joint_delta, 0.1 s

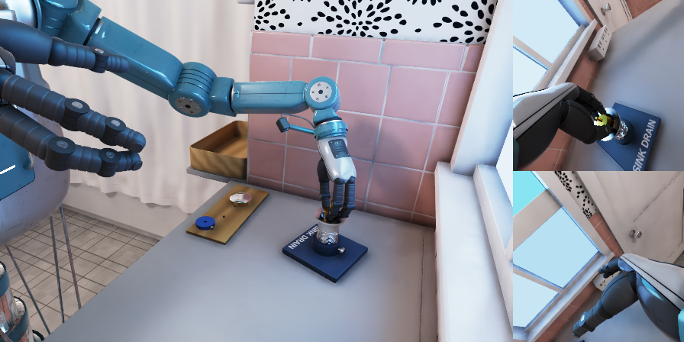R joints 40 -6 -31 134 -8 -109 112, 476 -20 396, 57 75 -33, 67 -66 -34, 96, tips 15 -12 123, 21 106 124, 4 106 125. L joints 50 36 -19 55 68 -74 -55, 584 375 109, 0 0 -100, -70 72 0, 19, tips 16 -30 124, 24 -63 125, 6 -63 125. Torso joints 372. Base. Camera 695 -228 469, -38 82 -43, 90 43 3

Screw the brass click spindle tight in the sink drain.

R499500500500500501500500 L415511529652369560792502t500501500i500498500m500498500 B500500500
